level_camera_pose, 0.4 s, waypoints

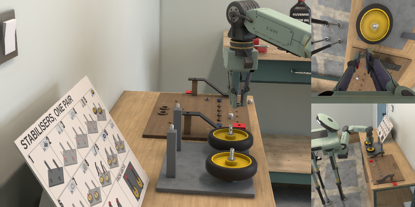R 236 411 1338, 0 100 1, -100 0 -9, 16. Base. Camera 551, 0 30 95, 100 0 0
R559603584500600501400500491016 B500500500

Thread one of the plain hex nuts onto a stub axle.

R553600557500600500414500448008
